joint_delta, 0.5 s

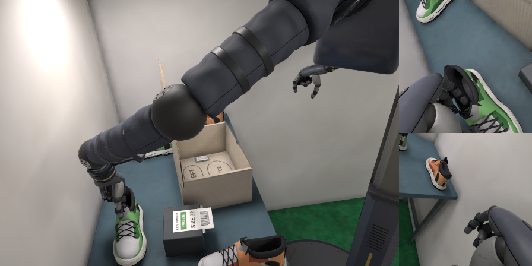R joints -54 54 -5 132 -19 -38 69, 277 -310 200, 14 0 -99, 99 0 14, 37, tips 15 11 124, 15 83 125, 6 44 74, -10 40 66, -21 39 59. L joints 38 54 -63 53 92 -50 -56, 477 498 112, -27 25 -93, -69 63 37, 25, tips 15 -19 124, 16 -74 125, 6 -43 75, -10 -40 66, -21 -39 59. Torso joints 929. Base. Camera -106 789 718, 57 -64 -53, -78 -62 -8

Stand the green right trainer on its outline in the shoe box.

R501500500500501500500501i500500500m500500499r500500500l500500500 L497489502483501505489497t500496500i500503500m500500500r500499500l500500500 B500500500
